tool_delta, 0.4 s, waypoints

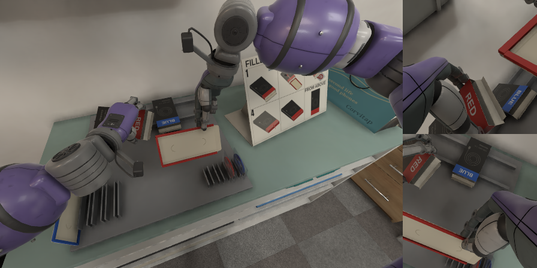R 4 299 288, -6 83 -56, -26 53 81, 0, tips 15 40 124, 23 54 125, 6 55 124, -10 43 56. L -186 337 328, -10 80 59, -14 57 -81, 85, tips 15 4 125, 24 -96 126, 6 -96 126, -10 -43 56. Base. Head -19 49. Camera 487, 0 76 65, 100 0 0

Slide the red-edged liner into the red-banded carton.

R477514494503509535500t501514494i499494498m500494497r500500500 L528498498517492503485t499493501i500505501m500501499r500500500 B500500500
